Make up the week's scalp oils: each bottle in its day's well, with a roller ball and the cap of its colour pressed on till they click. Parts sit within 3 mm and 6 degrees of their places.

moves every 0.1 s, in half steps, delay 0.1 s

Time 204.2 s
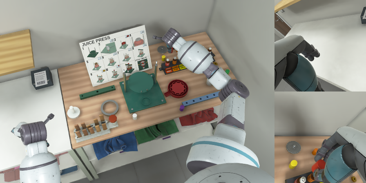C558 R550807526501600501538499593017t522539653i534577654m509577654e621773420 L374779365500600500591500459119t521514652i530370654m506370654e425771252

R492522494
hold
hold
hold
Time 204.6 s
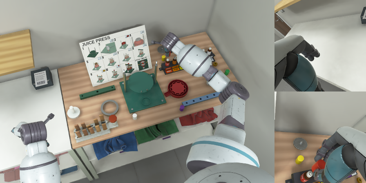C558 R548810524500600500534500594017t522539653i534577654m509577654e621774419 L374778366500600500591500459119t521514652i530370654m506370654e425771252

hold
R502514498
R502526496
R502540496
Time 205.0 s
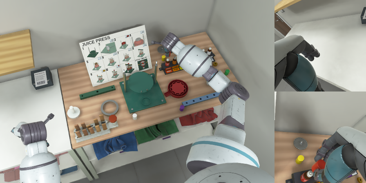C558 R548813524500600500534500594017t522539653i534577654m509577654e621775418 L374778365500600501591500459119t521514652i530370654m506370654e425771252

R500540498
R500540500
R500534500
R500532500
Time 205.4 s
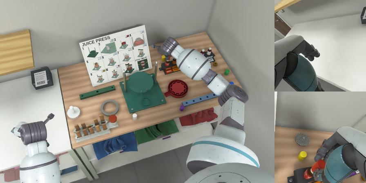C558 R548820524500600500534500594017t522539653i534577654m509577654e621779417 L374778365500600500591500459119t521514652i530370654m506370654e425771252

R500530500
R500526500
R500522500e502502498
hold
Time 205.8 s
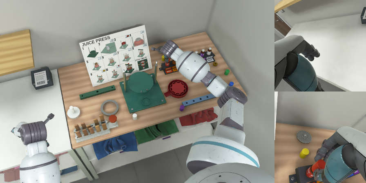C558 R548825524500600500534500594017t522539653i534577654m509577654e620780416 L374778365500600500591500459119t521514652i530370654m506370654e425771252

hold
hold
hold
R500506500t503532487i497484494m499485493
R500510500t505541481i496479492m498481491
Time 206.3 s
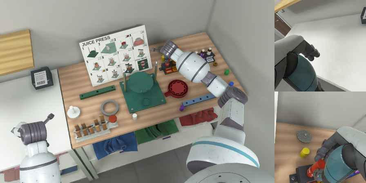C558 R548826524500600500534500594017t522540652i534577654m509577654e620780416 L374778365500600501591500459119t521514652i530370654m506370654e425771252

R500516500t505541481m498480491
R500520500t505542481i497477491m499479491
R502526502
R502530502
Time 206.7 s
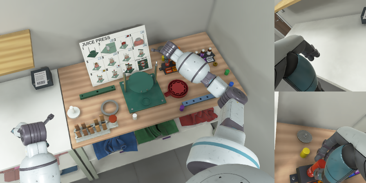C558 R548826524500600501534499594015t522541652i535576654m509576654e620780416 L374778365500600501591500459119t521514652i530370654m506370654e425771252

R502534502
R500536500
R500538502
R500540502
hold
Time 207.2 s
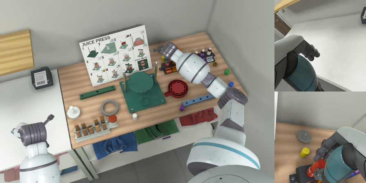C558 R549827524500600502534498594015t522540652i536575654m510576654e620781415 L374779364500600501591500459119t521514652i530370654m506370654e425771252

hold
R500518502t504537484i495482493m498482492
R500500502t504532488i495485495m498485494
R500488502t503528489i496486495m498486494
R500480500t503526491i497487496m499488495
